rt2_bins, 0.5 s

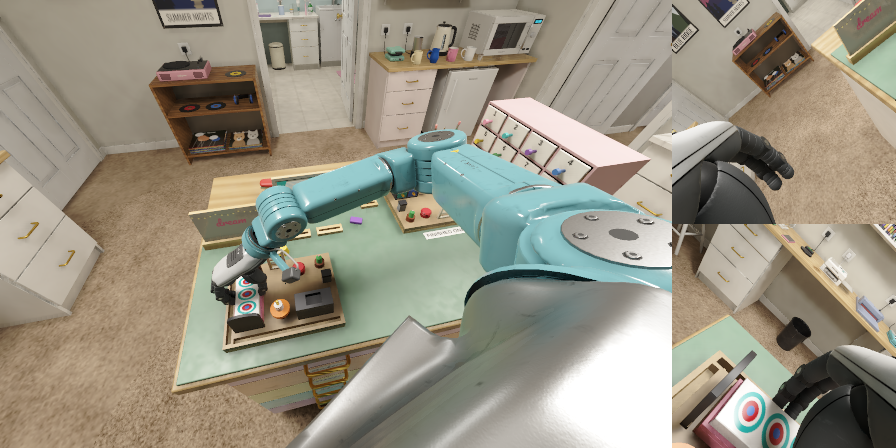R 426 -77 63, 0 0 -100, 49 87 0, 41, tips 15 17 125, 24 74 125, 7 74 125. L 418 299 196, 0 -1 -100, -94 35 -1, 60, tips 15 -9 125, 24 -84 125, 7 -84 125. Base. Head -42 47. Camera 123 -53 533, 51 -46 -73, -67 -74 0

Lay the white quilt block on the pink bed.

0 129 128 127 128 127 127 122 128 117 129 128 136 128 128 135 128 128 128 128 128 128 128 97 128 128 128 128 128 128 128 128 128 128 128 128 128 128
